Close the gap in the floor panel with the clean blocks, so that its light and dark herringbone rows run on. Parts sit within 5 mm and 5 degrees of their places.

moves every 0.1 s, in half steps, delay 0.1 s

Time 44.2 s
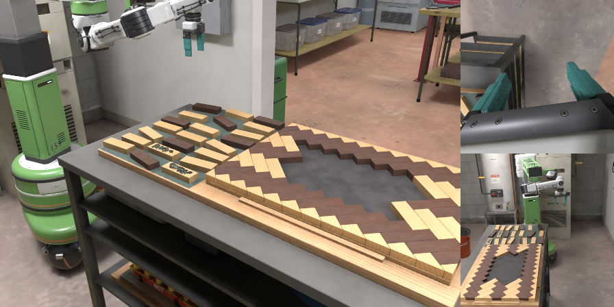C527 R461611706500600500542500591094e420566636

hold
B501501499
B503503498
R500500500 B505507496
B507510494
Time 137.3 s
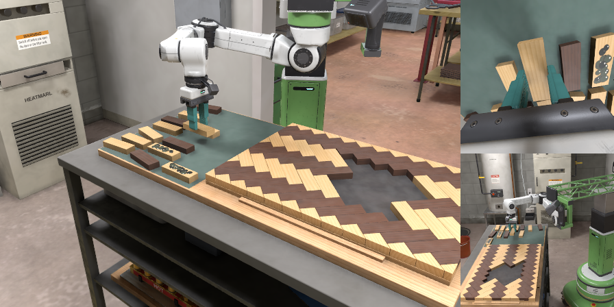C527 R476632561500600500432500426034e476578644

R604490449500520500500
R607494449500520500500
R607496449501520498500
R607496449499522497500
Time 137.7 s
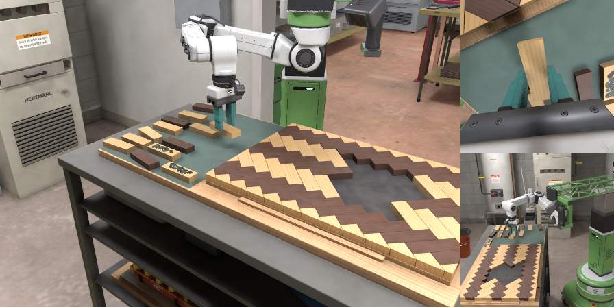C527 R497629551499600500423499437034e474573630

R606496450498522499500
R606498450500522500500
R605500448500520500500
R605500448500520500500
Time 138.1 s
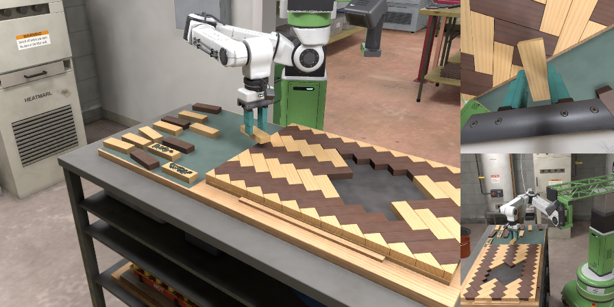C527 R519629541499600500414500449034e475568610

R607500449498522499500
R607500449498522499500
R607500449498520499500e548494390
R605502448500520500500
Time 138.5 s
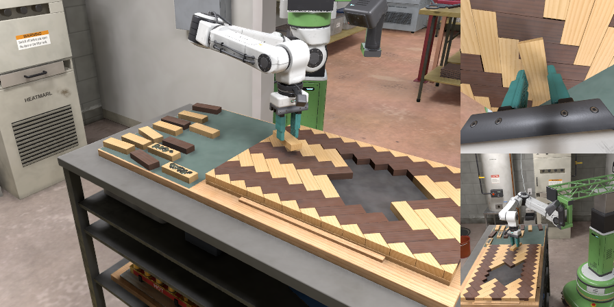C527 R542629530500600500407500463034e482564587

R606504450500522500500
R607504449498522499500
R604506449498520499500
R593508454498518499500
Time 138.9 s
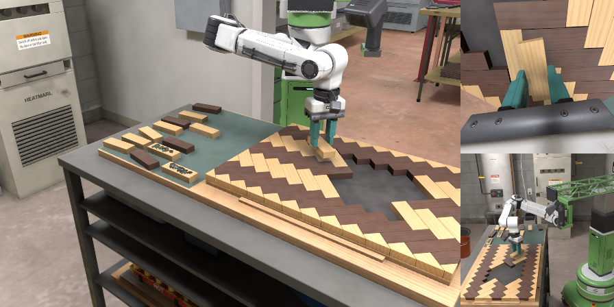C527 R564630520499600500403499478034e496563564

R576512464500514500500
R553516474500510500500
R532516483500506500500
R514508494
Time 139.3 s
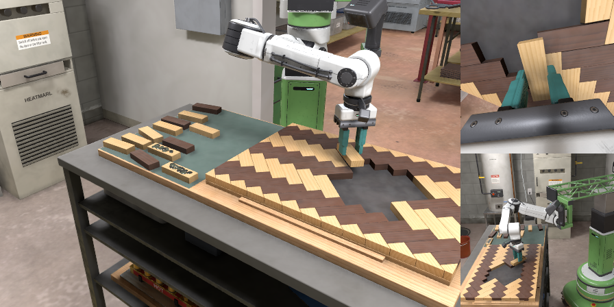C527 R580633512499600501401499488034e509564551

R504502500
R500500500498500499500
hold
hold
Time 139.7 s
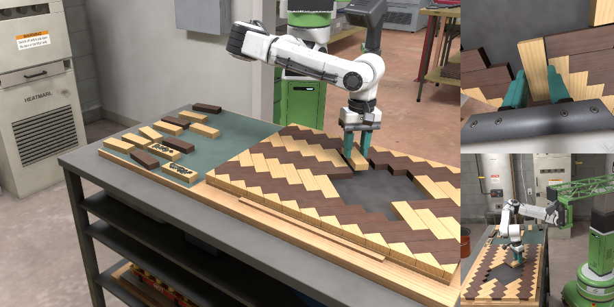C527 R582634511500600500401500489034e510565549

R499502502
R497508501500502500500
R497514501
R497516501
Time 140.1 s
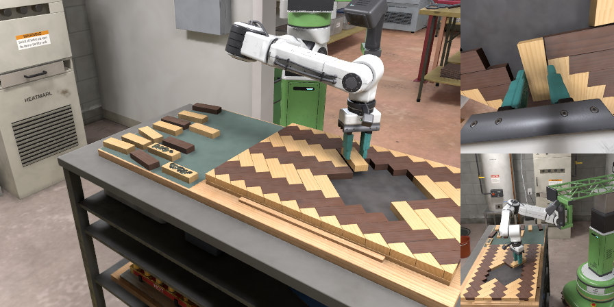C527 R582635511500600500400500490034e510565550

R499516502
R498514504
R499508502
R499504502500500500512
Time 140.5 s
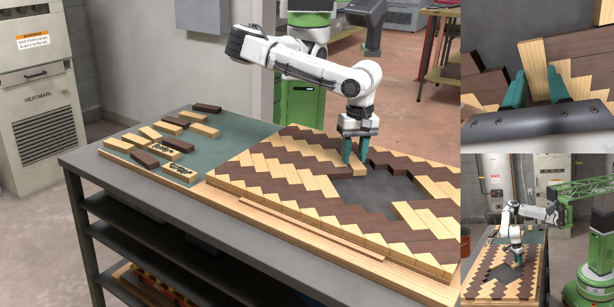C527 R582639511500600499400500490034e510567549

hold
hold
hold
hold
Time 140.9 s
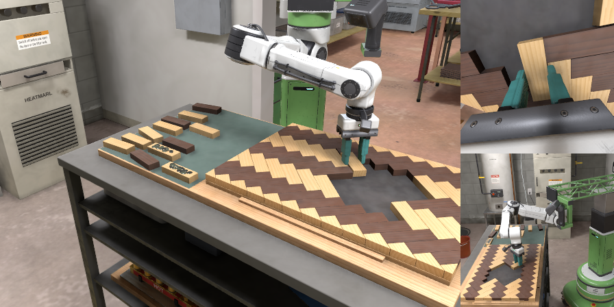C527 R582639511500600499400500490035e509567549

hold
hold
hold
R489488503500498500500
R475476509500496500500
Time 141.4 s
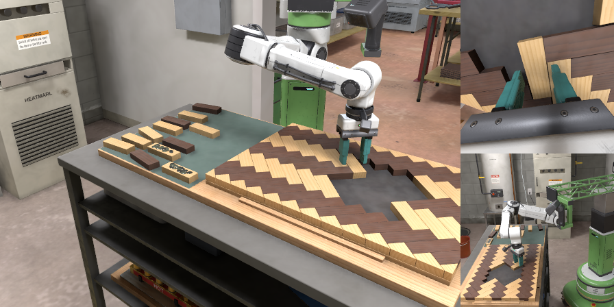C527 R581639511500600500401500490046e509567549

R450470516500492500500
R429476526500486500500
R410484533500482500500
R399488536500482500500
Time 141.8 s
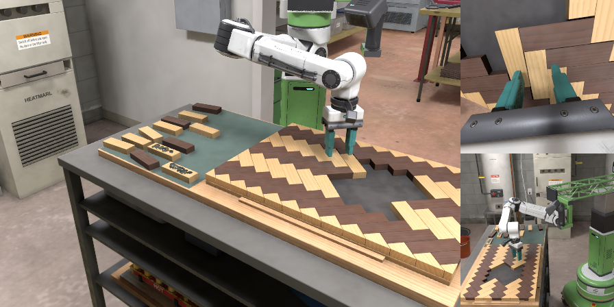C527 R570634515500600499402500483046e502564557

R393490538500480500500
R393490538500480500500
R393492538502480501500
R393494538502480501500
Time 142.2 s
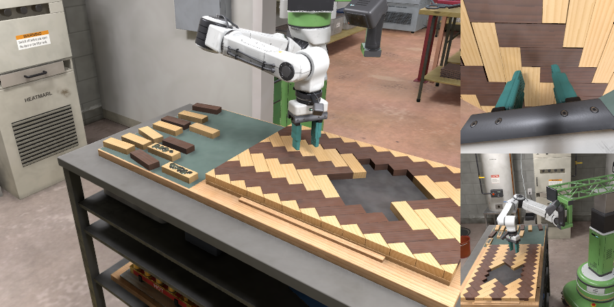C527 R548632523500600499405500469046e487565575

R392496540502480501500
R393496538500480500500
R393498538500480500500
R393500538500480500500
